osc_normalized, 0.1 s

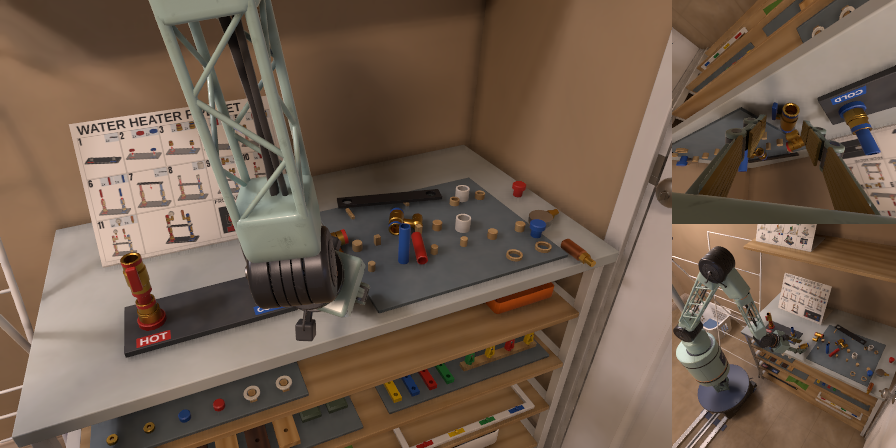R 729 -210 55, 69 19 -70, -10 98 17, 69. Base. Camera 137 -496 623, 75 35 -55, 40 -92 -4

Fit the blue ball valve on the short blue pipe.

[0.021, 0.006, -0.019, 0.000, 0.000, 0.000, 0.21, 0.000, 0.000, 0.000]
